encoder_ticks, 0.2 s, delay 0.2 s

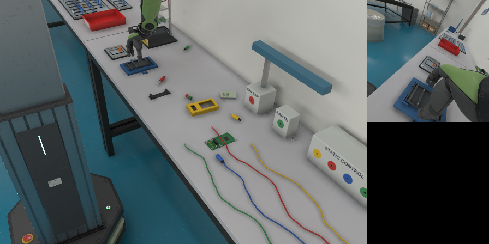R joints -61 68 88 11 68, 183 -475 855, -9 12 -99, 99 9 -8, 67, tips 14 6 124, 24 88 126, 6 88 125, -10 42 60. Torso joints 852. Base. Camera -1166 -26 1635, 69 -35 -64, -46 -89 0
1351,2827,3052,2171,2823,67,14,6,124,24,88,126,6,88,125,-10,42,60,852,0,0,2048

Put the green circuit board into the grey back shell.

1316,2895,3005,2318,2900,67,15,6,124,24,88,126,6,88,125,-10,41,65,852,0,0,2048
